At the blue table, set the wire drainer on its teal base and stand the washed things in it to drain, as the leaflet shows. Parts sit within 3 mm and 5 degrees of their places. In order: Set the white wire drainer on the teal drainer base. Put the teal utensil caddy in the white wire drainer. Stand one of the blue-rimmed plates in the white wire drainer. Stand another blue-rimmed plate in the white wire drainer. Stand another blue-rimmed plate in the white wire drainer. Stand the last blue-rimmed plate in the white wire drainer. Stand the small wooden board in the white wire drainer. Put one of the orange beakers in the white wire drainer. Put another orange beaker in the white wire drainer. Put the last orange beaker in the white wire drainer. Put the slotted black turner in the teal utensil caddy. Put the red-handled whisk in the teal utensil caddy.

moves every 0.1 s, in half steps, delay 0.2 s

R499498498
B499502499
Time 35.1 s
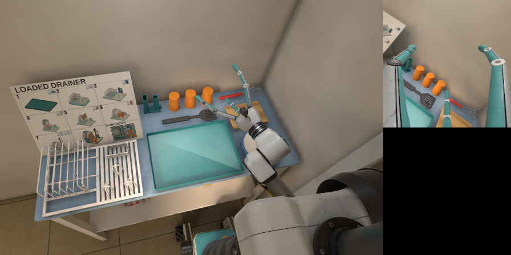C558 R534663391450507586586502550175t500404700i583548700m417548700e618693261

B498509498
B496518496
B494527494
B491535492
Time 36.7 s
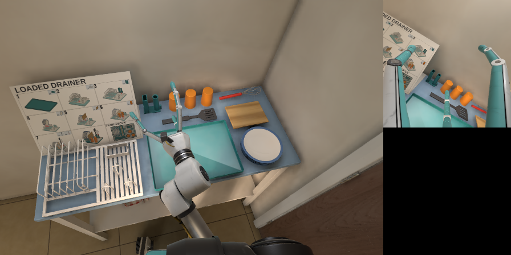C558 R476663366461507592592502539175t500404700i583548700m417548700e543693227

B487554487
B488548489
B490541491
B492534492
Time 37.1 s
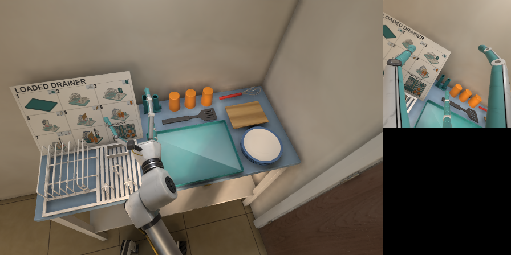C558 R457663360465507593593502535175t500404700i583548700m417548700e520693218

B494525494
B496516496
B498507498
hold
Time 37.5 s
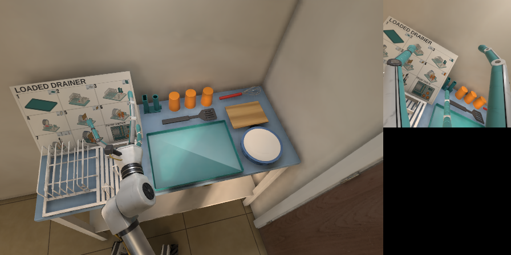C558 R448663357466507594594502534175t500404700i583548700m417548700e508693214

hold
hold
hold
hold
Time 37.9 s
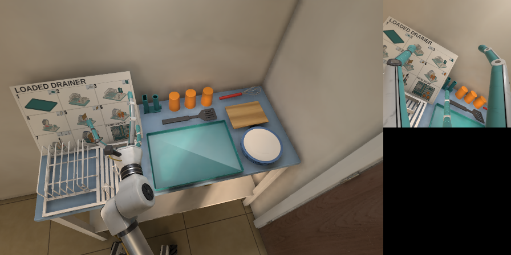C558 R449663357466507594594502534175t500404700i583548700m417548700e508693214

hold
R478482501508496494500t500504500i496498500m504498500
R463464504514492488500t500510500i492495500m508495500
R452446508522486481500t500512500i490494500m510494500
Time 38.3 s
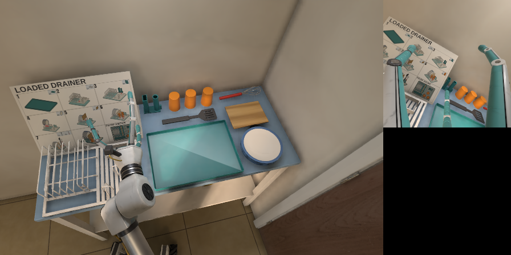C558 R448662357466506594594501534175t500405700i582547700m418547700e507693214

R446434509529484478500t500511500i490495500m510495500
R438424506535480472500t500511500i490495500m510495500
R429416504541476467500t500511500i491495500m510495500e559492593
R419410498547474461500t500511500i491494500m509494500e573482611
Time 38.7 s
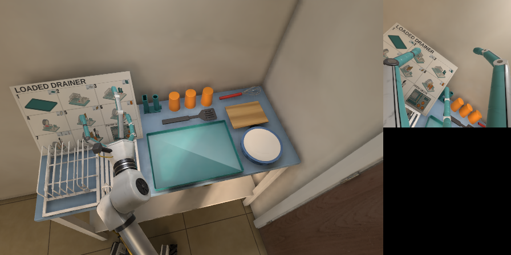C558 R439652358458497591590485541146t500421700i569540700m431540700e510694223

R414408492552472454500t500511500i491494500m509494500e580472623
R414412483558470451500t500511500i491494500m509494500e581462625
R414418476560470447500t500511500i490495500m510494500e584450627
R421432472562472446500t500511500i490495500m510495500e585438625
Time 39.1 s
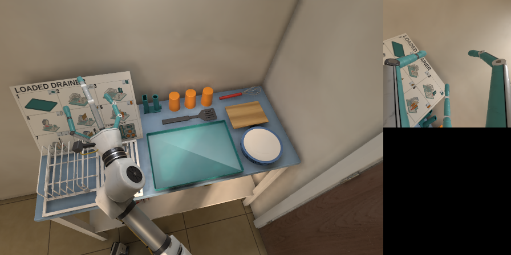C558 R424636357443484581576451544118t500436700i557533700m443533700e521690242

R429444470564474445500t500511500i490495500m510494500e586426622
R440458469563476444500t500511500i490494500m510494500e587416615
R449468468563476444500t500512500i490494500m510494500e586404610
R460480472563478444500t500512500i490494500m510494500e583394601
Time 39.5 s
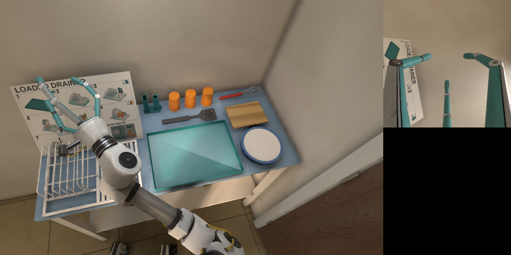C558 R411625351426478564549418529089t500450700i544526700m456525700e534680263

R469488476563480444500t500512500i490494500m511494500
R478496480565480443500t500512500i489494500m511494500
R484500483565480443500t500511500i489494500m511494500
R494506489565480443500t500506500i495497500m505497500
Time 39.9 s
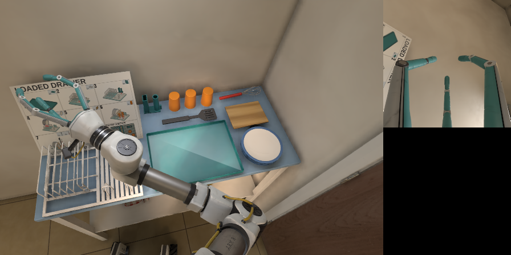C558 R405623346413484547518402498058t500466700i532518700m469518700e546662280

R501508493564480445500t500503500i496497500m504498500
R506510494564480445500
R507510496564478445500
R509510495565476447500
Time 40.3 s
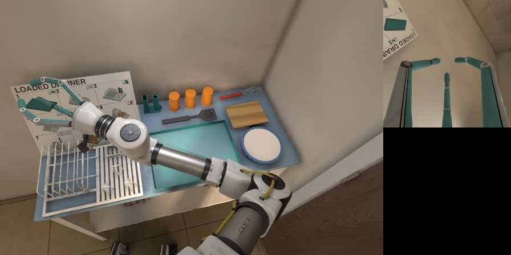C558 R404625343406497534489408462043t500473700i525514700m476514700e555641290

R506510494565472447500
R502512492564470450500
R499512489565466452500
R494514485563462453500
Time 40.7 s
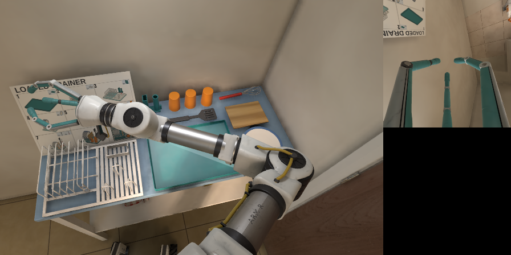C558 R405629342404515522474436428042t500473700i524514700m476514700e559622297

R491512482562460455500
R488512482560456456500
R484514479559454457500
R484514479557450458500
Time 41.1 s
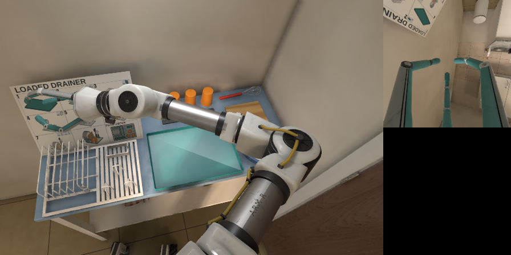C558 R405633339406533509481473406042t500473700i524514700m476514700e556611302

R483514477558448460500
R483514477556444461500
R484514479554444462500
R487512480553442463500
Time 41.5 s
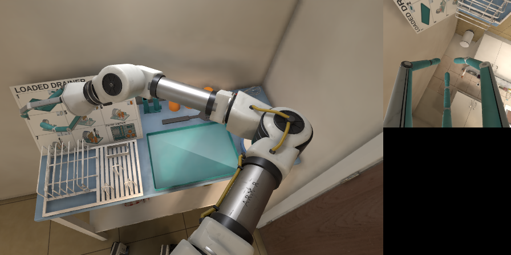C558 R403637335415553497508508401042t500473700i524514700m476514700e548603308

R488512482551440464500
R491510482548438463500
R492508486546438464500
R494504489545436462500
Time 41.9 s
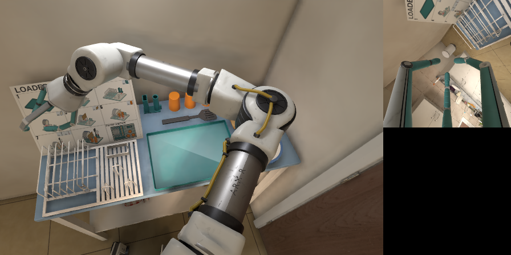C558 R403640331431571489545531416042t500473700i524514700m476514700e537596315

R497502490544434463500
R500498491541434462500
R501496493538432461500
R502490495536434461500
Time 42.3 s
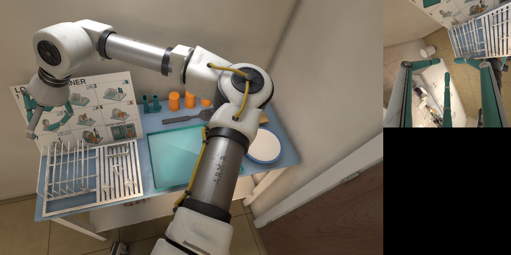C558 R404642330452587487578536449042t500473700i524514700m476514700e525586319

R503484496532434462500
R504480498529440464500
R504480498522444465500
R504480498519452467500
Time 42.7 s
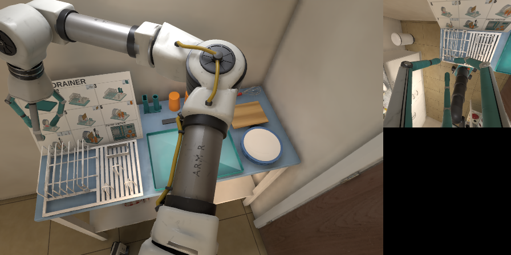C558 R406641330476597492597523489042t500473700i524514700m476514700e511577321

R501480497516458471500
R501480497512464476500
R501482497510472481500
R501488497507482487500
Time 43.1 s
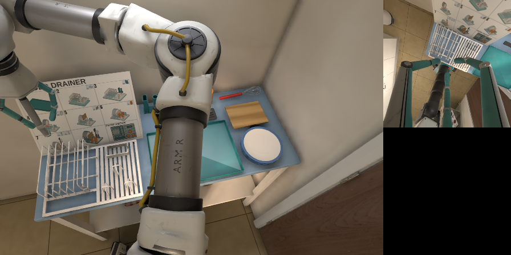C558 R408638330494600498598506517042t500473700i524514700m476514700e500570320

R499492498
R498496496501496497500
hold
hold
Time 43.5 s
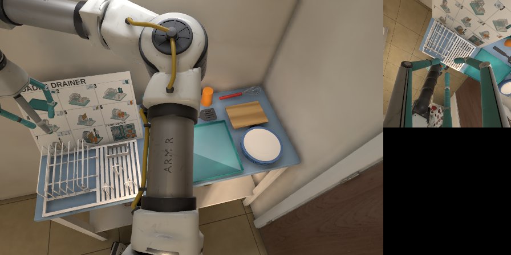C558 R409637331500600500597500524042t500473700i524514700m476514700e497567320

hold
hold
hold
R495498496
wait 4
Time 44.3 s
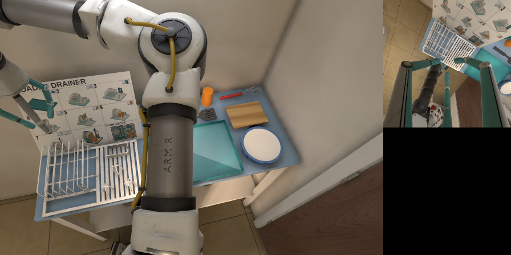C558 R409637330500600500597500525042t500473700i524514700m476514700e497567320

R498500496
R498508496e501514502
R496522497e502534504
R497538499e501556506
R497550499e499568507
R499562498e500576509
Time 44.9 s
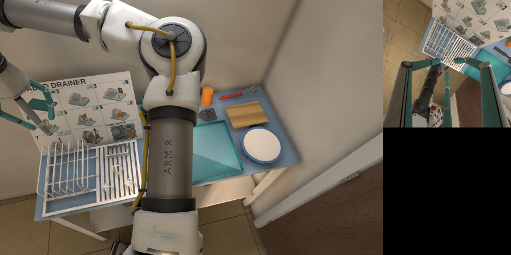C558 R408640330500600500597500525042t500473700i524514700m476514700e497571320

R498562496e500574509
R498556496e501568506
R496550497e501564506
R497552499e501564506
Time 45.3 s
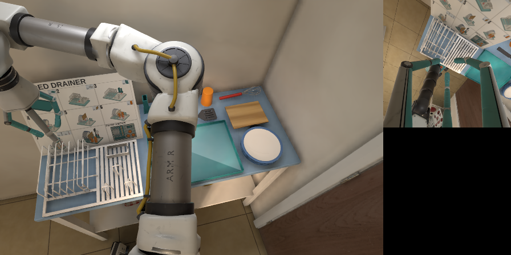C558 R409650330500600500597500525042t500473700i524514700m476514700e497583322

R497550499e501562506
R497552499e501562506
R498552496e499564507
R498556496e500568509
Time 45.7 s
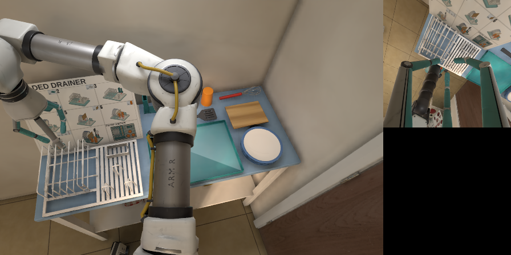C558 R409659330500600500597500525042t500473700i524514700m476514700e497594322

R499556498e498568510
R497554499e501568511
R497552499e501566511
R496554497e499568512
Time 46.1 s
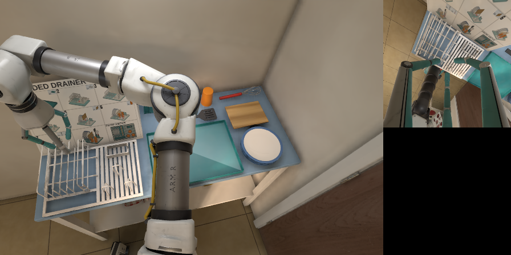C558 R409669330500600500597500525042t500473700i524514700m476514700e497605324

R498556496e500570513
R498552496e500566513
R498546496e500560513
R498534496e499554514
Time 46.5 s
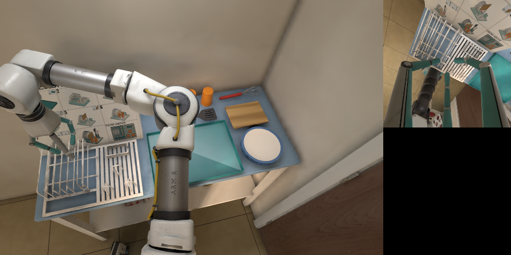C558 R409678330500600500597500525042t500473700i524514700m476514700e497616326

R498522496e497544511
hold
hold
hold
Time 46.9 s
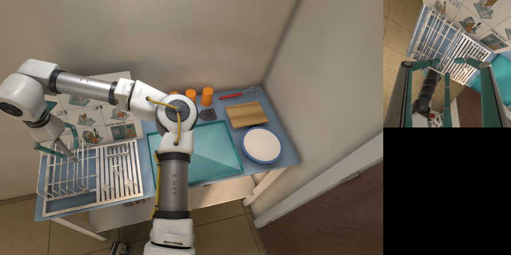C558 R409683330500600500597500525042t500473700i524514700m476514700e496623328

R496500497
R497500499
hold
hold
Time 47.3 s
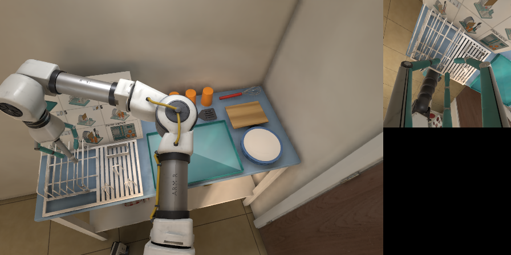C558 R409683330500600500597500525042t500473700i524514700m476514700e496623328

R499508498
R499520498
R502528499500502500500
R502534499
R502550499
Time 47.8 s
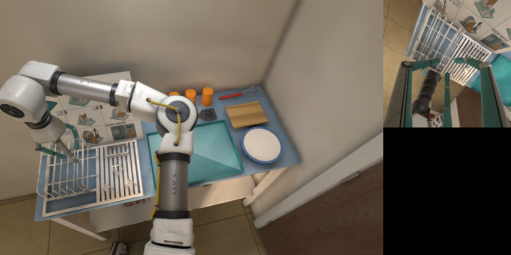C558 R409685330500600500597500525042t500473700i524514700m476514700e497625328

R499570498
R498586496
R496588497
R498576496
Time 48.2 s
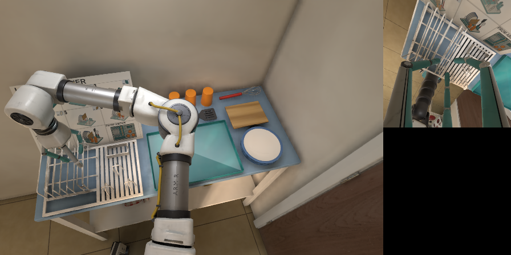C558 R409696330500600500597500524042t500473700i524514700m476514700e498630329

R498558496
R499536498
hold
hold
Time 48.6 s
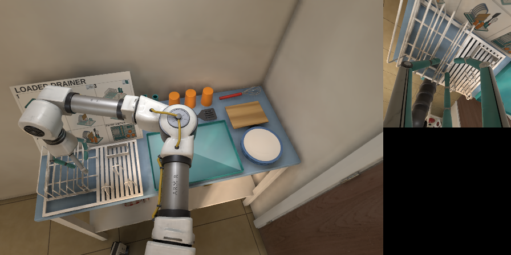C558 R409707330500600500597500524042t500473700i524514700m476514700e498636330

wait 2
Rt500506500i495497500m505497500
hold
Rt500506500i495497500m505497500
Rt500506500i495497500m505497500
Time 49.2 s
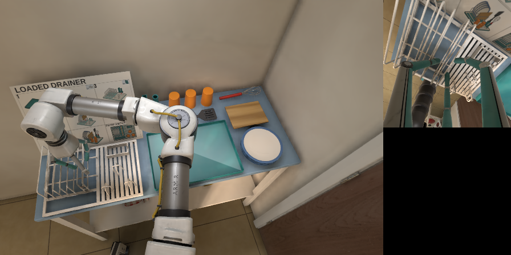C558 R409708330500600500597500524036t500476700i522512700m479512700e498637330

Rt500506500i495497500m505497500
Rt500506500i495497500m505497500
Rt500506500i495497500m505497500
Rt500501500i495497500m505497500
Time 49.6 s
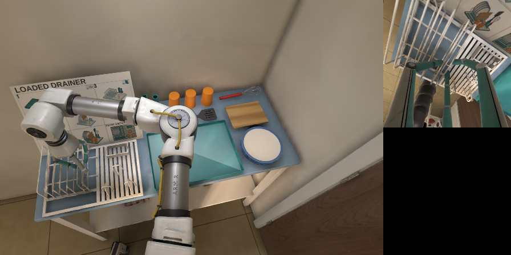C558 R409708330500600500597500524021t500484700i515508700m485509700e498637330

Ri495497500m505497500
Ri495497499m505497499
Ri494497499m505496499
R496498497t500501499i495497499m505497499
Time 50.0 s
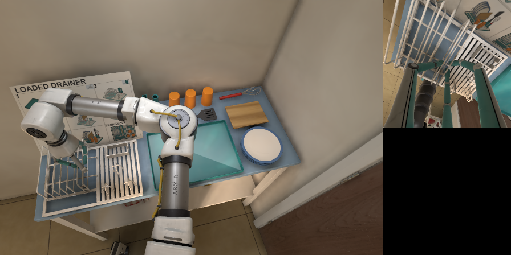C558 R409708330500600500597500524013t500484700i510506700m491506700e498637330

Ri495497500m504497500
Ri496497500m504497500
Rt500512496i488492494m512492494
Rt500524491i474484485m527484485
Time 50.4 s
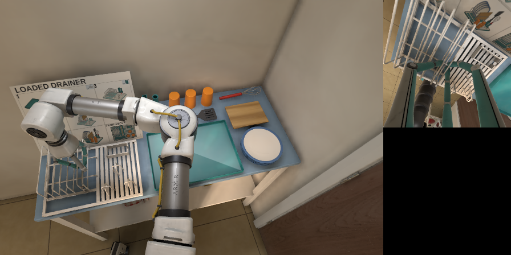C558 R409708330500600500597500524007t500484700i505504701m495504701e498637330

Rt500534484i462477474m538477474
Rt500531486i463479476m537478476
R496496497502500492500i463480477m537480477
R496498497505500479500
R495500498509500466500
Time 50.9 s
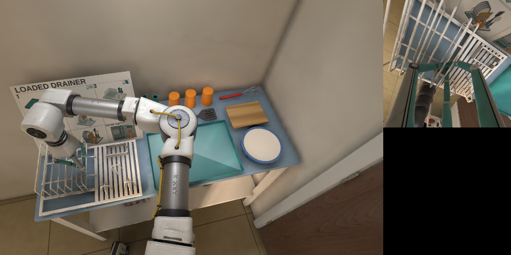C558 R409708330500600500597500524000t500494696i503501698m497501698e497637330

R494500497511500458500t500492504i499501502m501501502
R494500497512500455500t500504500i487494495m513494495e392462485
R494500497512500455500t500516493i472486485m528486485e390452477
R496500497512500455500t500529486i461480475m539480475
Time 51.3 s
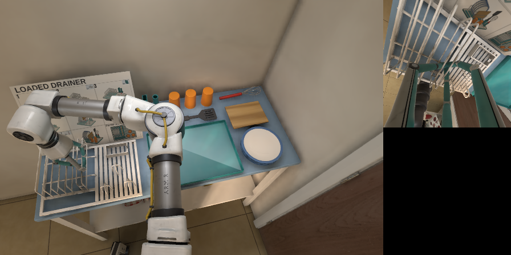C558 R410709331518598504595481524000t500490698i504501699m496501699e482632329

R496500497512500455500e389464466
R496496497509500461500t500526488m539480476e407468466
R496484497i462480476
R499468498503500489500t500496502i496500499m504499499e472464481
